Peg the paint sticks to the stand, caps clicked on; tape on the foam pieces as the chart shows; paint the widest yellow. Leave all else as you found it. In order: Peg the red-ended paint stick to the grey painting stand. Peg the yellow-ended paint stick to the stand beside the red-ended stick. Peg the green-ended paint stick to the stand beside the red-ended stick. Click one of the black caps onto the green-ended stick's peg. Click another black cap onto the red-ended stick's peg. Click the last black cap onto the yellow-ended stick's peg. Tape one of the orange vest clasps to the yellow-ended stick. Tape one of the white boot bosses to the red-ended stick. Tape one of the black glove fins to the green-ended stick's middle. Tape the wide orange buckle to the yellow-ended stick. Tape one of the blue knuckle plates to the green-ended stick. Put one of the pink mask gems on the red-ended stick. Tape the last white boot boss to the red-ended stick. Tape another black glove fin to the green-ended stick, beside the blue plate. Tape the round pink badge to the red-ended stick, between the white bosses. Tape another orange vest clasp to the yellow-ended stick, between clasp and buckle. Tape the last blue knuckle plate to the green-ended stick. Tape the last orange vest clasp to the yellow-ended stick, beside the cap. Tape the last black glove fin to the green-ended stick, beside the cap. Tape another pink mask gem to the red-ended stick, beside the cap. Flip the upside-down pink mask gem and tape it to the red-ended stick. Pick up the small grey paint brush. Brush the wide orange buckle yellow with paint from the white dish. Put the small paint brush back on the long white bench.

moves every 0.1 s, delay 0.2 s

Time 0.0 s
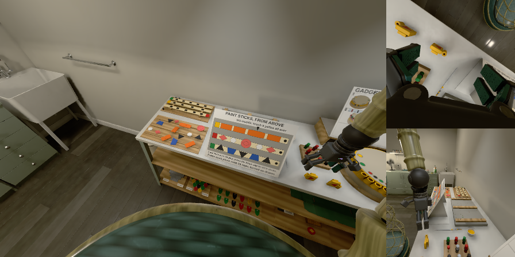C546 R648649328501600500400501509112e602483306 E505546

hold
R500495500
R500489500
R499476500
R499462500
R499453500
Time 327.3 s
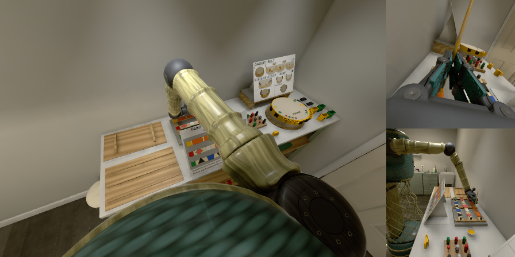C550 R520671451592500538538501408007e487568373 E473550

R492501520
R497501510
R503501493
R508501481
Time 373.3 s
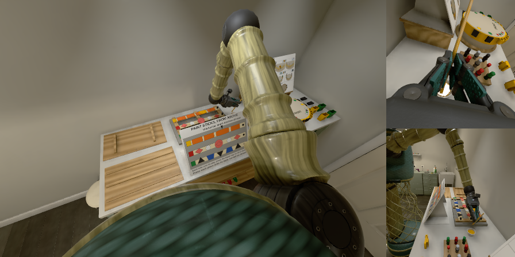C550 R587671454581549533538500407007e541536381 E473550

R499525499
R499519500
R500510499
hold
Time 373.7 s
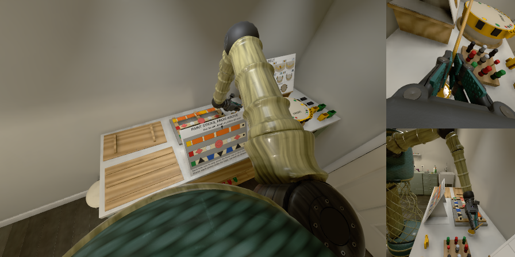C550 R589681454581550533538500407007e542545383 E473550

hold
hold
hold
R499498499
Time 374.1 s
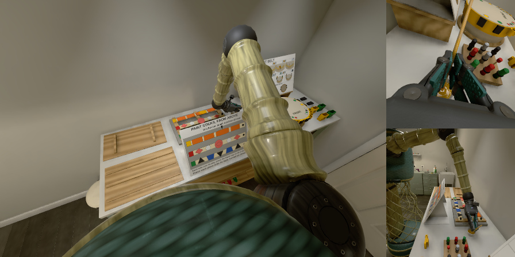C550 R589682454580550533538500407007e542546384 E473550

R499492499
R499484500e505487497
R496473500e504479495
R490467499501500498500e496475493
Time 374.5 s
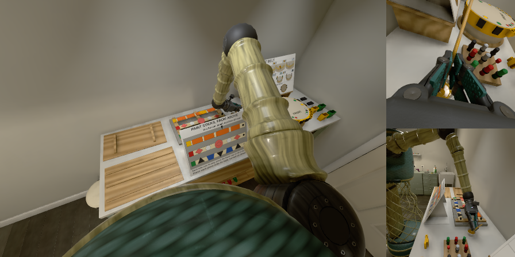C550 R589679454580550533538500408007e542543383 E473550

R471474499502500494500e474488495
R452486498504501490500e455507498
R441494499505501487500e445518498
R440496498505500487500e444521496
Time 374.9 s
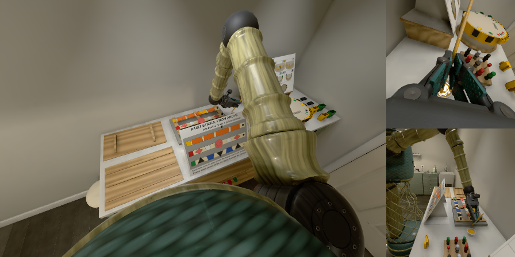C550 R577668454584543535538500408007e532537381 E473550

R441497497505500487500e445524494
R441496497505500487500e448526492
R440496497505500487500e450528490
R439496498505500487500e452529488
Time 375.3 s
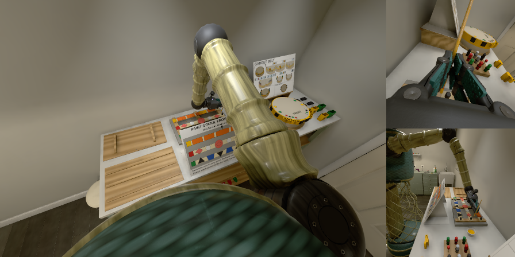C550 R552667453590524537538500407007e510546379 E473550

R440496498505500487500e455531487
R440497497505500488500e457533486
R443498497505500488500e462535486
R448501498505500489500e469536487
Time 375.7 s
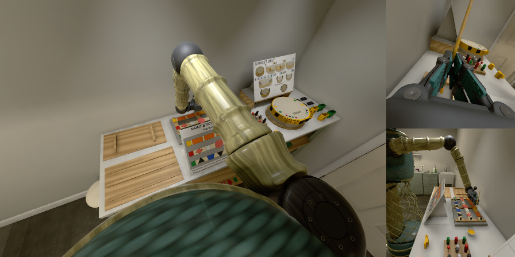C550 R527665452593505538538500407007e491559374 E473550

R466510499503500492500
R486517500
R498516500
R500511500
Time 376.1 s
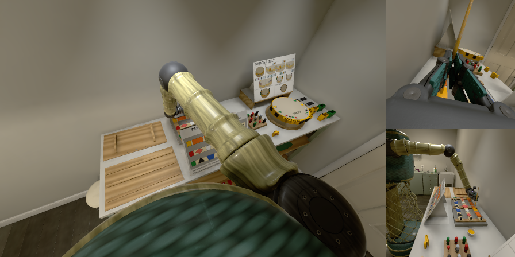C550 R512668452593492537537499407007e482573370 E473550

R500505499
R500503499
hold
hold
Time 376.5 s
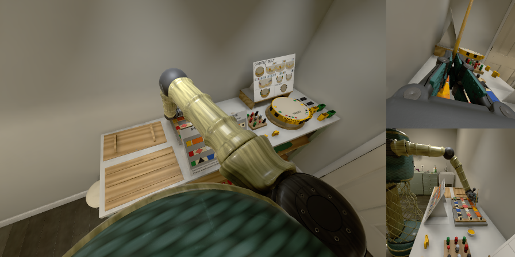C550 R511671452592491537538500407007e482576370 E473550

R500502500500500501500
R500501498
R503501492
R506501486
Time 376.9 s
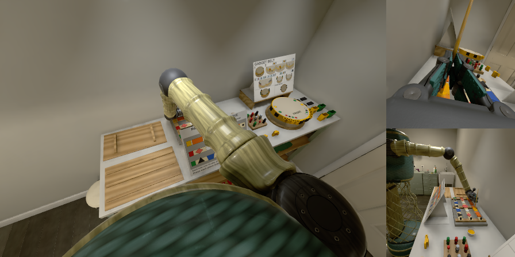C550 R511671452592491537538500407007e482575370 E473550

R506501486
hold
R496501509
R491501521
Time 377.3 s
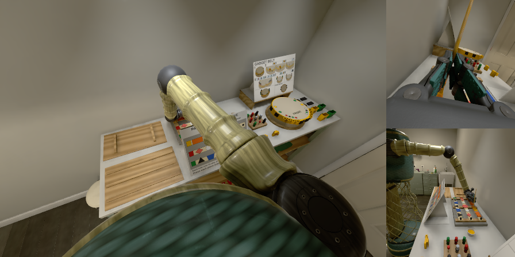C550 R513671447592492538538500407007e481572369 E473550

R492501519e504514503
R496501509e503506502
R502501493e501494501
R506501479
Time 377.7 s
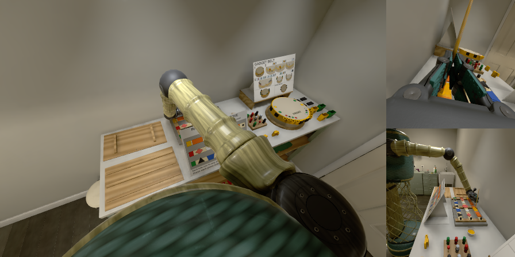C550 R510671454593492537537499407007e482577370 E473550

R506501479
R504501488
R497501506
R491501520
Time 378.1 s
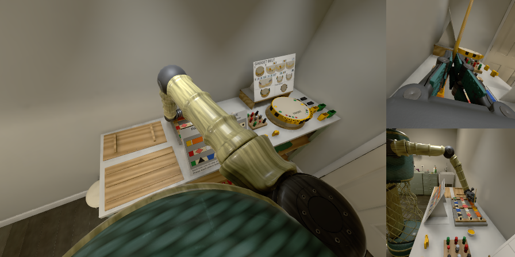C550 R512670448592492538538500408007e481572369 E473550

R491501520
R496501510
R501501492
R504501478e497485499
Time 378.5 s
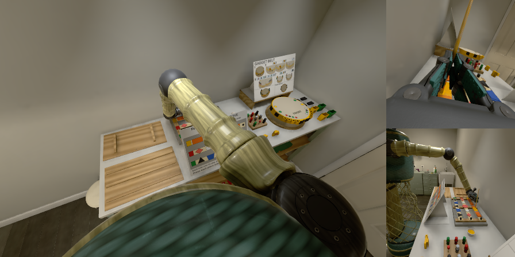C550 R509670454593492537537499407007e481577369 E473550

R504501477e498486500
R502501488
R497501506
R491501520
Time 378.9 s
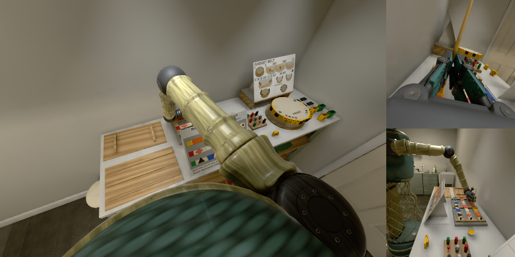C550 R511671447592492538538500407007e480572369 E473550

R492501520
R496501510
R502501493
R507501480e498486500
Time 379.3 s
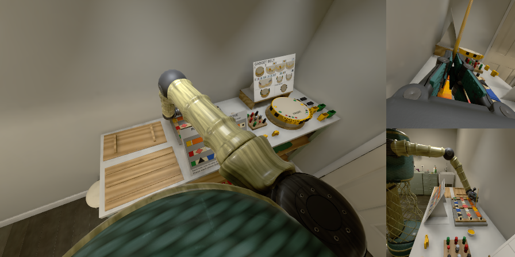C550 R508671453593492537537499407007e481577369 E473550

R507501479
R504501488
R497501506
R492501520
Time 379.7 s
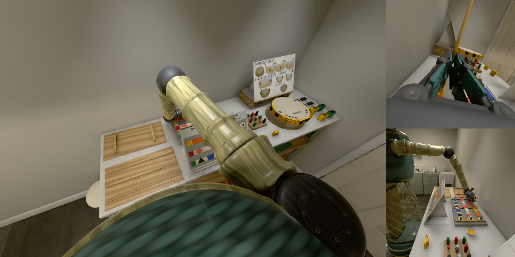C550 R510671447592492538538500408007e480573369 E473550

R492501520
R496501510
R502501492
R507501479e498485499
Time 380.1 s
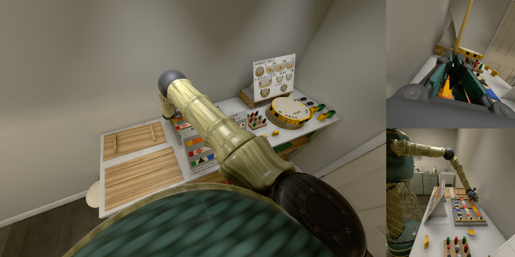C550 R507671453593492537537499407007e480577369 E473550

R507501479e500486500
R504501489
R497501507
R492501520
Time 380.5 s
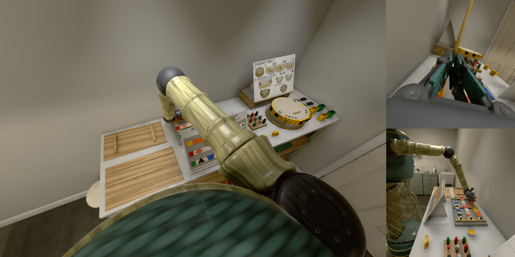C550 R510672446592492538538500407007e480574369 E473550

R492501519
R495501510
R502501493
R507501480
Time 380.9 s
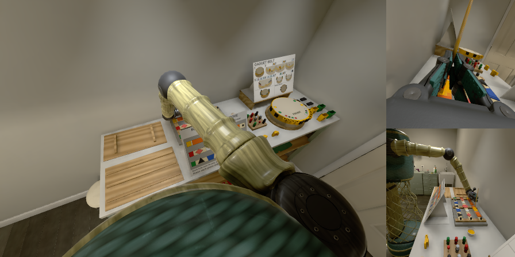C550 R507672452593492537537499407007e480578369 E473550

R507501479e498486500
R504501488
R497501506
R492501519
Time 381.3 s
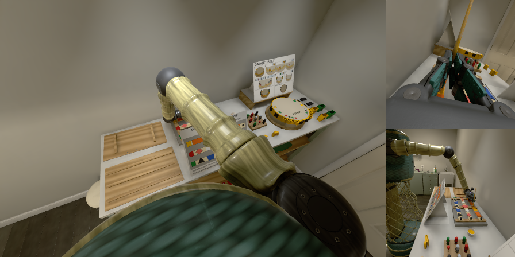C550 R509671446592492538538500407007e480573369 E473550

R493501516
R497501507
hold
hold
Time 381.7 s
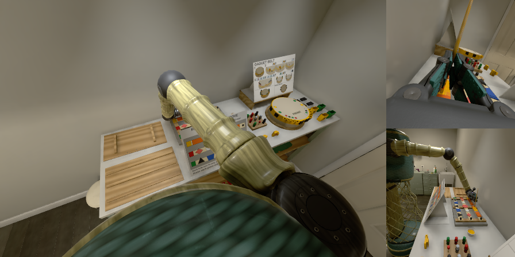C550 R507671451593492537537499407007e480577369 E473550

R498500503
R498501504
R501501492
R505500478e497485499
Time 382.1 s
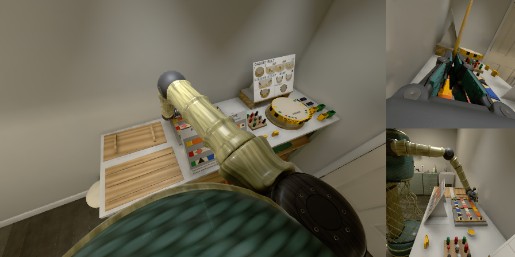C550 R506671452593492537537500407007e480578369 E473550

R505501478e498487500
R502501488
R496501506
R491501519
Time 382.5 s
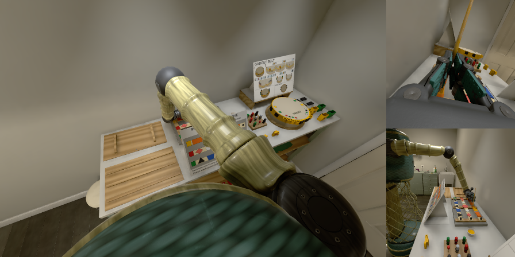C550 R508671446592492538538500407007e479573368 E473550

R491501519
R495501510
R502500493
R507500480e498485500
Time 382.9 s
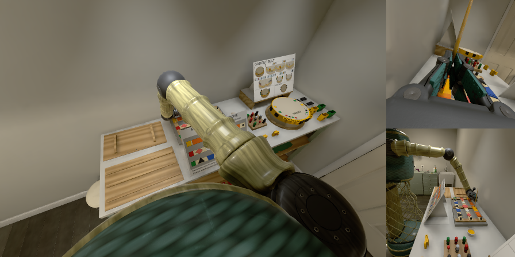C550 R505671452593492537537499407007e479578368 E473550

R507500480
R504501489
R497501507
R491501520
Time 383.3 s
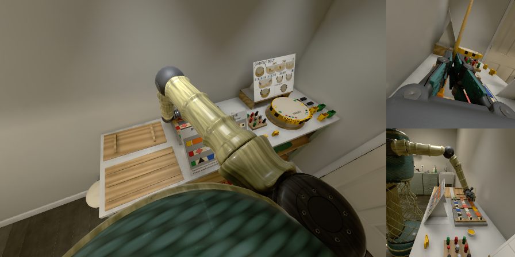C550 R508671445592492538538500407007e479573368 E473550

R492501519
R496500509
R502500494
R507500481e498487500
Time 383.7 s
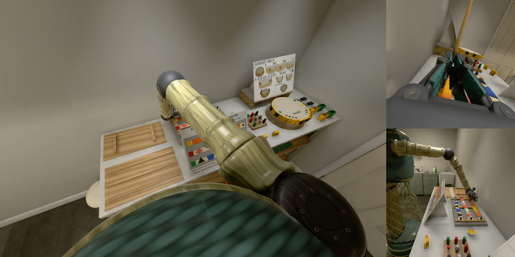C550 R505671451593492537537499407007e479577368 E473550

R507500480
R503501489
R496501507
R491501520
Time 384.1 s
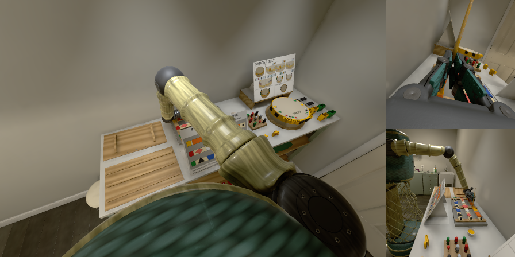C550 R507671445592492538538500407007e478573368 E473550

R492501519
R496500510
R502500494e500493500
R507500481e499486500
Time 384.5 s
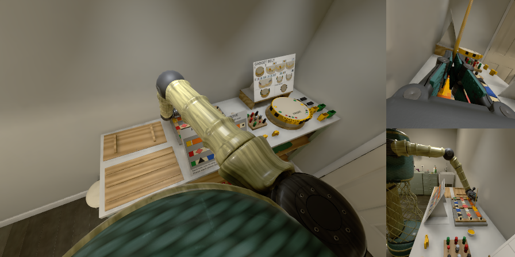C550 R505671451593492537537499407007e479577368 E473550

R507500480e498487500
R503500489
R497501507
R492501520
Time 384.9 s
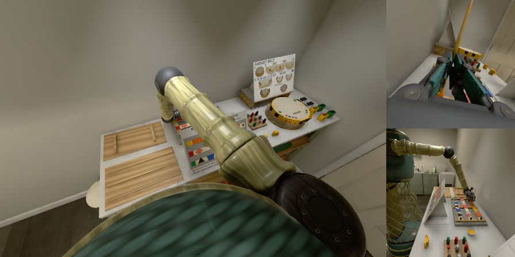C550 R507671445592492538538500408007e478573368 E473550

R492501519
R496501509
R502500493
R507500481e498486500
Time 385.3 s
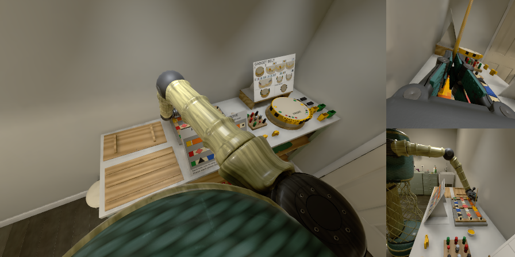C550 R504671451593492537537500407007e479577368 E473550

R507500481
R503500490
R496501506
R492501519
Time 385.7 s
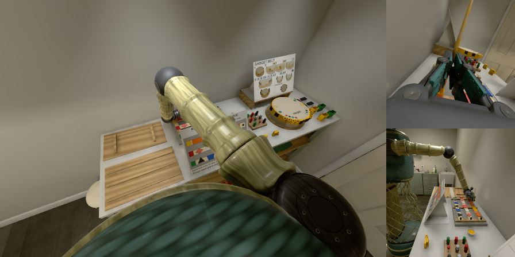C550 R507671445592492538538500407007e478573368 E473550

R493500518
R496500511
R500500500
R503500492
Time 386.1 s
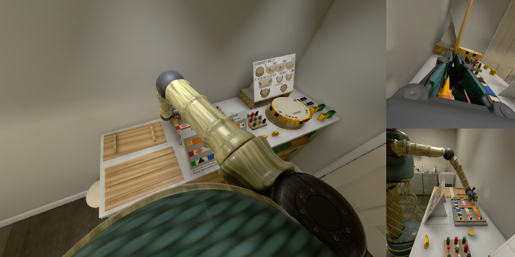C550 R504671451593492537537500407007e479577368 E473550

R503498490
R502496493e502491502
R501496497
hold
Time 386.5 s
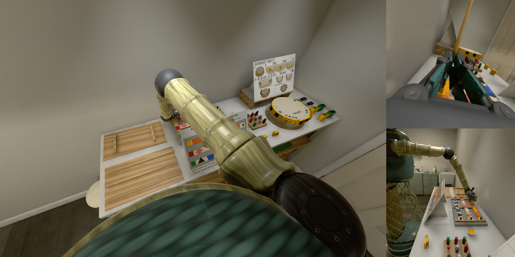C550 R505670448592492538538500407007e478575367 E473550

hold
hold
R497496501
R493492503
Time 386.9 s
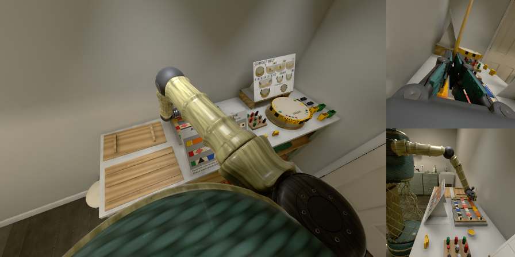C550 R505670448592492537537500407007e479573368 E473550

R487486506
R483483508
R485485507
R491490505
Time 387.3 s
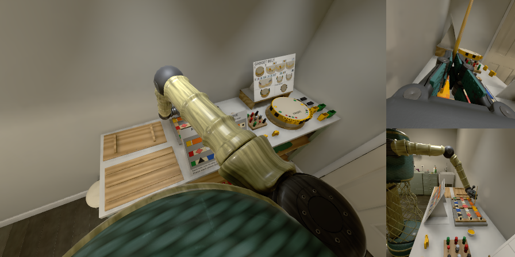C550 R500665450592492537537500407007e477571367 E473550

R496495503
R499498501
hold
hold
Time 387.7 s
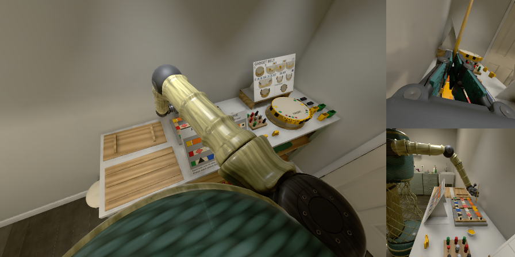C550 R498662452592492537537500407007e476571366 E473550

R508500500499500501500
R519501500499500503500
R535502501498500506500e521478511
R548503501496500509500
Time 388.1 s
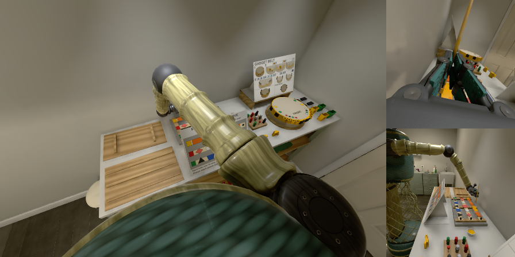C550 R502662452592494538538500407007e478568367 E473550

R558503501496500511500
R561503501496500511500e538467515
R561503501495500511500e544469516
R561504501495501512500
